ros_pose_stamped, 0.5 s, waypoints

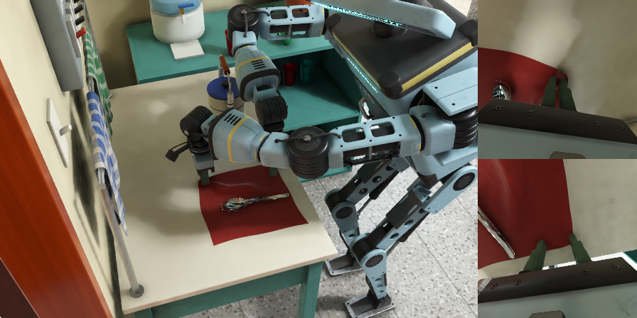R 407 -26 152, 0 1 -100, -3 -100 -1, 46. L 607 -29 158, -1 0 -100, -2 -100 0, 8. Base. Camera 751 924 1145, -18 -70 -69, -96 28 -3
right_pose: {position: {x: 0.4073, y: -0.0262, z: 0.1520}, orientation: {x: -1.000, y: 0.017, z: 0.000, w: 0.003}}
right_gripper: {position: 0.0461}
left_pose: {position: {x: 0.6071, y: -0.0292, z: 0.1582}, orientation: {x: -1.000, y: 0.008, z: 0.003, w: 0.000}}
left_gripper: {position: 0.0083}
base: {forward: 0.0000, left: 0.0000, turn_left: 0.000}

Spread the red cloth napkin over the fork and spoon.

right_pose: {position: {x: 0.4074, y: -0.0264, z: 0.1373}, orientation: {x: -1.000, y: 0.017, z: 0.000, w: 0.003}}
left_pose: {position: {x: 0.6073, y: -0.0289, z: 0.1578}, orientation: {x: -1.000, y: 0.008, z: 0.003, w: 0.000}}
left_gripper: {position: 0.0048}
base: {forward: 0.0001, left: -0.0002, turn_left: 0.000}
